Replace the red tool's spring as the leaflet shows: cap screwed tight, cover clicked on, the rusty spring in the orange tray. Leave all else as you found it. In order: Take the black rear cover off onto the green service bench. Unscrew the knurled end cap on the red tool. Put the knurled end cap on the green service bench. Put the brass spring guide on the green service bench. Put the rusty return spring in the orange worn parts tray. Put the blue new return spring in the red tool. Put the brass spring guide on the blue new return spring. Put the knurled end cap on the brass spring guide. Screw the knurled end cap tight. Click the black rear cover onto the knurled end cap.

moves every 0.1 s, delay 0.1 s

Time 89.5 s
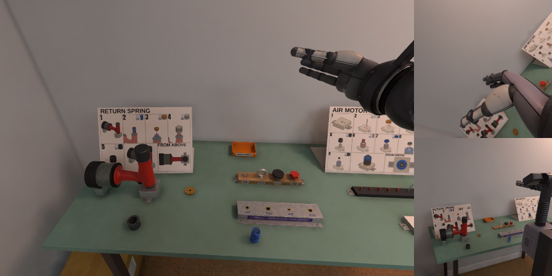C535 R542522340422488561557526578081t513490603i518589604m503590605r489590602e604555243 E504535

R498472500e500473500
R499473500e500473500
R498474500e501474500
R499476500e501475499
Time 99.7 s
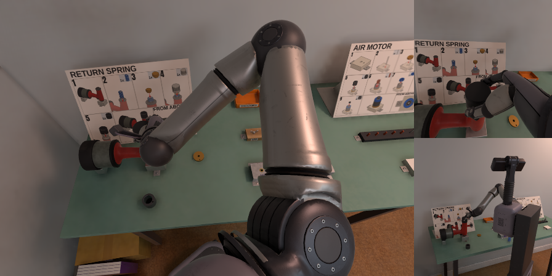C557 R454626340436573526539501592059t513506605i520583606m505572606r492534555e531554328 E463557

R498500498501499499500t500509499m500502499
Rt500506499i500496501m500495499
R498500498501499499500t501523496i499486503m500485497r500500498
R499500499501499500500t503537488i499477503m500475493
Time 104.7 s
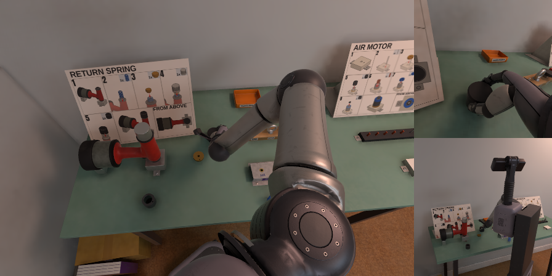C557 R509673367460581542569497572046t513513604i519573607m505572605r491536547e550577328 E463557

Rt500498500i500502500m500502500
Rt500498500i500503501m500503500
Rt500497500i500504501m500504500
R499499499t500486500i500509499m500508500r500499504
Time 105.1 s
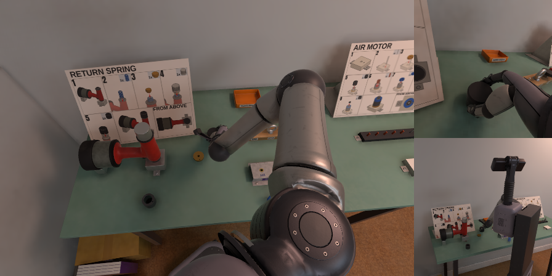C557 R508673367460581542569497572053t513510604i520577607m505575605r491536547e550577328 E463557

Rt500489500i500511497m500505500
Rt500493500m500500499r500499504
Rt500499500i500505499m500497500r500499504
Rt500501500i500501500m500498500r500499504
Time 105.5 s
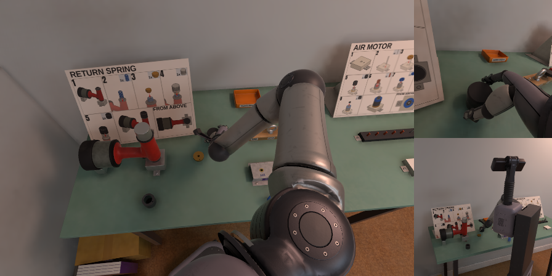C557 R508673367460581542569497572071t513499605i520586605m505579605r491535551e550577328 E463557

Ri500497500
Ri500495500r500500502
Ri500495500r500500501
Ri500496499
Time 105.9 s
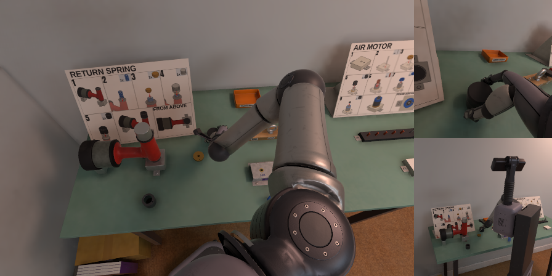C557 R508673367460581542569497572066t513501605i519580607m505578605r491534555e550577328 E463557

R501494498t500505501i500505499m500498500
R504485495t500499500m500501500
R506475493t500497500i501501499m500503500
R508470491i500497499m500503500
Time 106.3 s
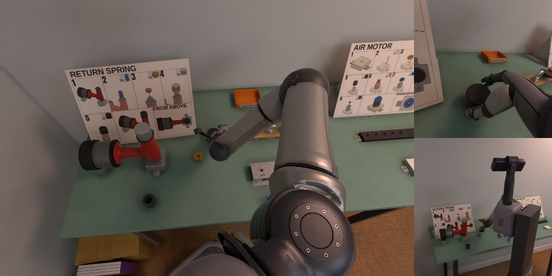C557 R509670366460581542569497572066t513502605i519584606m505578605r491534555e551576327 E463557

R504467491500501499500t500497500i500498499m500502500
R498465491499502499500
R485462492497504498500
R472457493494506496500
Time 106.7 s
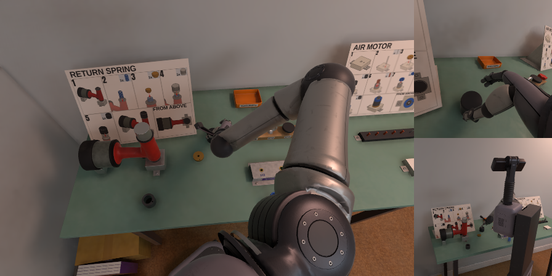C557 R510660364461582542570497571070t513498605i520581605m505581605r491534555e559571324 E463557

R460453493491508494500e477475507
R454450492490509493500
R451449492489510493500
R451448491489510493500
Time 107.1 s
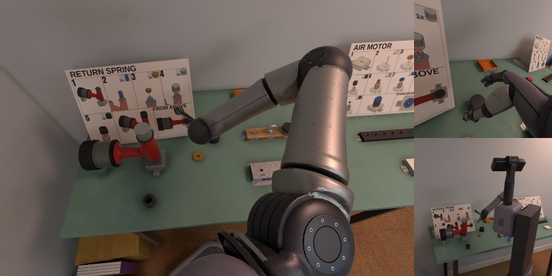C557 R498645362469588537576499565070t513498605i520581605m505581605r491534555e554563326 E463557

R451447491489510493500
R450448490489510493500
R449449488488511493500
R448451485486512492500
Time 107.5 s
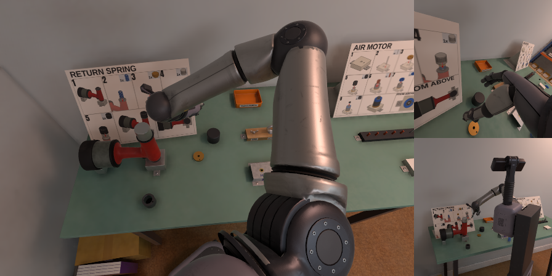C557 R483628360480594529583500556070t513498605i520581605m505581605r491534555e539554327 E463557

R448455481485513491500
R447460476485512491500
R450470470485511492500e438486481
R454481463486510494500e441487477
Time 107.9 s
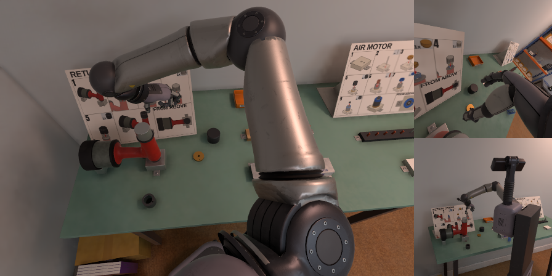C557 R466614354493599515590500543070t513498605i520581605m505581605r491534555e520548325 E463557

R462492462488509495500e449489476
R473500466491507496500e462495482
R484504476494505498500e477499489
R493504486
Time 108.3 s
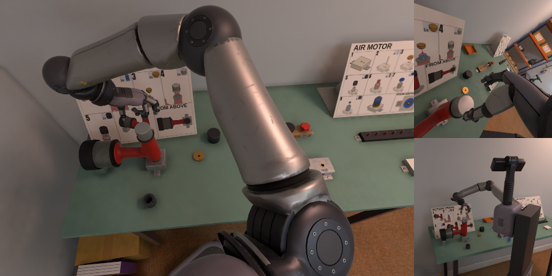C557 R455611342500600502594499534070t513498605i520581605m505581605r491534555e503544319 E463557

R498502494498501500500
hold
hold
hold
hold
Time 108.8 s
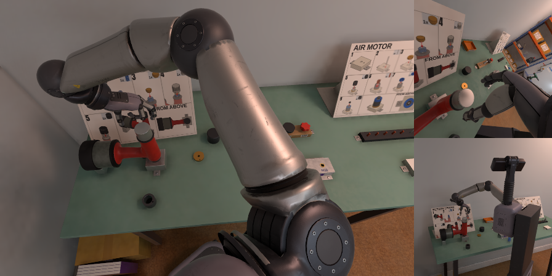C557 R453612340500600500595500533070t513498605i520581605m505581605r491534555e500544317 E463557

hold
R500511500t500503500i500496500m500496500
R500522500i500495500m500495500
R500529500501501500500t500503500i500495500
R500528500t500503500i500497500m500496500
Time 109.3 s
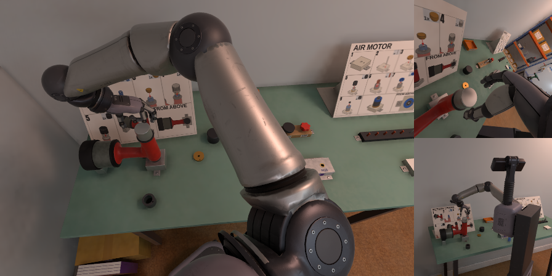C557 R453616340500600500595500533064t513500605i520577605m505577605r491534555e499546318 E463557

R500525500501502500500m500498500
R500521499500502500500t500506500i500495500m500494500
R500514499t500510500i500488500m500488500
R500508499500500500500i500488500m500488500
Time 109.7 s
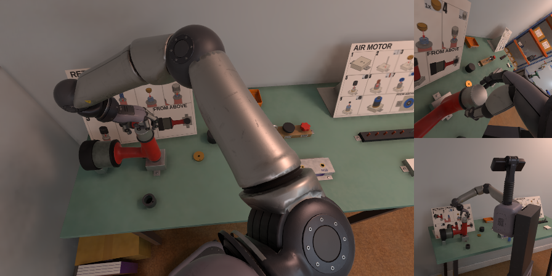C557 R453625340500600500595500531055t513505605i520572605m505572605r491534555e498550319 E463557

Rt500509500i500488500m500489500
R499500498500498500500t500509500i500502500m500502500
R498500498t500505499i500497500m500496499
R498500498500498500500t501524494i499487497m500487495r500500498
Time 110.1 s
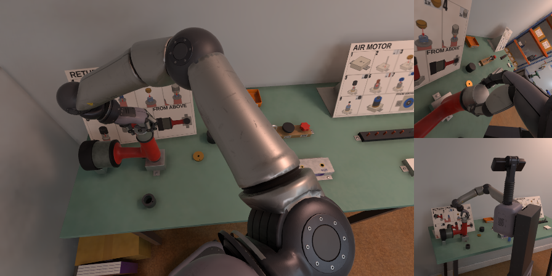C557 R453626341500600500595500531042t513512605i520566606m505567606r491534555e497551319 E463557

Rt503537486i498476494m500477492
Rt504541482i497474492m499475490r500500498
Rt504543481i497472492m499473490r500500498
R499499499r500500498
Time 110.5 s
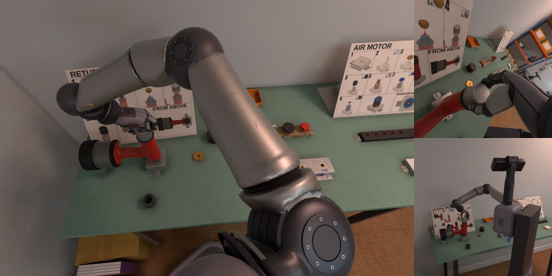C557 R454626340500600500595500532037t514515605i520565605m504565605r491534553e497551319 E463557

Rt504543480r500500498
Rr500500498
Rt503542482i496475492m502477491r500500498e497496497
Rt503538485i496477493m502478492r500500498e492488490
Rt502535487i497479494m501480493r500501498e487482484
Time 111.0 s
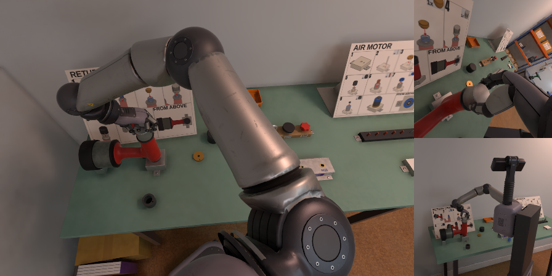C557 R454626340500600500595500532037t514514605i521564606m504564605r491534550e497551319 E463557

Rt501533489i498480495m500481494r500501498e484480479
Rt501532490i498481495m500482494e482480476
R498499499500498500500t501531490r500501499e485483479
R498499499500494500500r500501499e491487485
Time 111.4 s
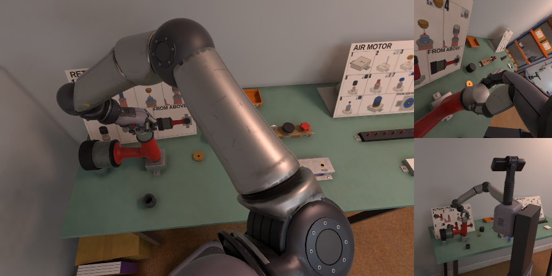C557 R454626340500600500595500532038t514514605i521564606m505564606r491535548e492545313 E463557

R498499499500489500500t502538485i497477493m500478492
R498499499500483500500t502543481i496475492m500476490
R498499499500475500500t502544480i496474491m499475490
R498499500500467501500t500544480
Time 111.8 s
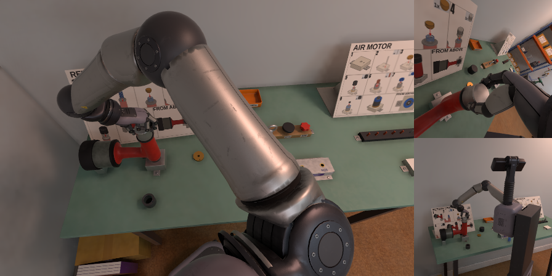C557 R454626340501600500591499541037t517514605i520564606m505564605r491536547e490541309 E463557

R498499499500457501500m500476490
R498499499500446500500t496544480i500473491
R497499499500437500500t494544480
R497499499500432500500e533475499
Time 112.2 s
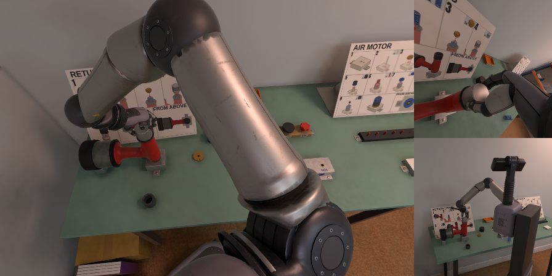C557 R454626341500600500566499575036t520514604i517564605m504562605r491536547e495535309 E463557

R497499499500430500500t496541483i499477493m499478492
R499499498500431500500t500536487i498482495m499481493
R500499497499431500500t503534490i498484496m499482494
R501499498499431500500t505530492i498487497m499484495
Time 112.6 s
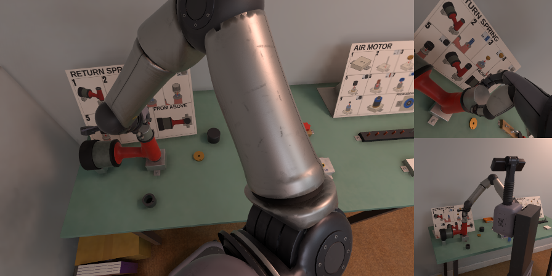C557 R453626341500600501495499600037t507513604i521561605m506564606r491536547e507528309 E463557

R501499498500431499500t506528493i498488497m498485495
R501499498500432500500t506527494i498489498m498486496
R501499499500432500500t506538487i498484495m499481493
R500499499500432500500t507546481i497479493m499477490
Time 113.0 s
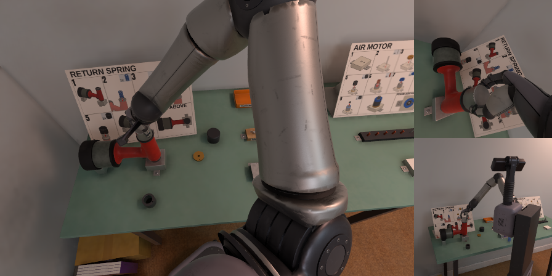C557 R453626340500600500426500567038t510512604i520562605m505563605r491536547e519527312 E463557

R500499499500432500500t507547480i497478493m499476490
R500499500500432500500t507549478i497476492m499474490
R500499500500432499500m500475490
R500499501500432499500m501476490
